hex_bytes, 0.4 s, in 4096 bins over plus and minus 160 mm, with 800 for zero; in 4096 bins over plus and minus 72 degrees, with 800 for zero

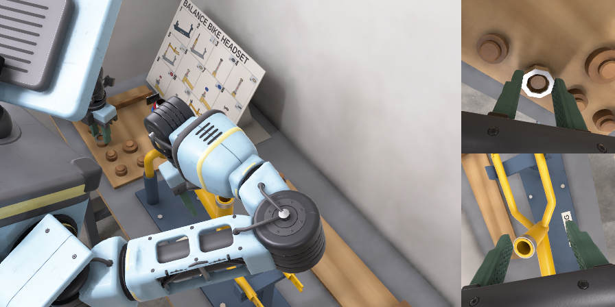R -22 941 764, 32 95 -6, -85 26 -46, 65. L -338 1232 1228, 1 100 1, 82 -1 -58, 35. Base. Camera 1276, 2 73 69, 100 -2 0

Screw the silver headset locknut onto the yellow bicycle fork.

8008008008008008006947F68476208028007B4C51800800800
